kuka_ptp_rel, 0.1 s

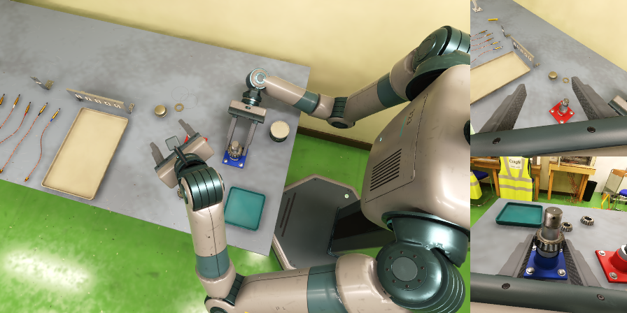R joints 10 8 -4 100 78 -93 110, 497 -29 54, -3 93 -36, 100 2 -2, 55. L joints 41 25 -26 128 -137 90 29, 643 88 305, 64 -50 -58, -51 -85 17, 86. Torso joints 765. Camera 370 320 1000, 12 -32 -94, -94 -34 0

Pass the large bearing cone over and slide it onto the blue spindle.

R: PTP_REL {A1 -0.05, A2 0.00, A3 -0.02, A4 -0.24, A5 -0.03, A6 0.09, A7 -0.27}
R: GRIP(44.6)
